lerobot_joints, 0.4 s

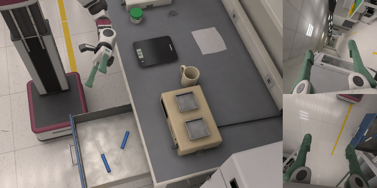R joints 53 6 63 11 -113 13, 562 -212 431, 0 0 -100, 0 100 0, 100. L joints -6 30 103 -53 19 -154, 487 274 558, 90 -41 14, -10 -51 -86, 100. Torso joints 945. Camera 1093 244 1530, -45 16 -88, 26 96 4
{"right_j1.pos": 52.8, "right_j2.pos": 6.5, "right_j3.pos": 63.1, "right_j4.pos": 11.5, "right_j5.pos": -113.4, "right_j6.pos": 13.2, "right_grip.pos": 100, "left_j1.pos": -5.8, "left_j2.pos": 30.4, "left_j3.pos": 103.3, "left_j4.pos": -52.8, "left_j5.pos": 19.3, "left_j6.pos": -154.1, "left_grip.pos": 100, "t1.pos": 945.0}

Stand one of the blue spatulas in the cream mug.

{"right_j1.pos": 52.6, "right_j2.pos": 6.6, "right_j3.pos": 63.4, "right_j4.pos": 11.5, "right_j5.pos": -113.5, "right_j6.pos": 13.2, "right_grip.pos": 100, "left_j1.pos": 7.3, "left_j2.pos": 14.1, "left_j3.pos": 86.8, "left_j4.pos": -33.3, "left_j5.pos": -13.5, "left_j6.pos": -158.5, "left_grip.pos": 100, "t1.pos": 945.0}
